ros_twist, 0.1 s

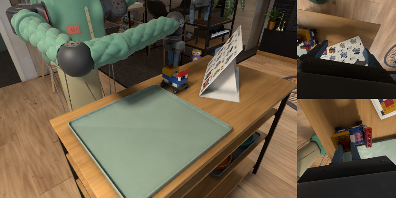R 537 326 139, -1 0 -100, 100 7 -1, 25. L 438 600 300, 0 0 -100, 0 100 0, 110. Base. Camera 1260 -322 558, -69 46 -55, 57 82 -3

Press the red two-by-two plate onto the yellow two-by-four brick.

right_twist: {linear: {x: 0.003, y: 0.000, z: -0.010}, angular: {x: 0.00, y: 0.00, z: 0.00}}
right_gripper: {position: 0.000}
left_twist: {linear: {x: 0.000, y: 0.000, z: 0.000}, angular: {x: 0.00, y: 0.00, z: 0.00}}
left_gripper: {position: 0.110}
cmd_vel: {linear: {x: 0.000, y: 0.000}, angular: {z: 0.00}}
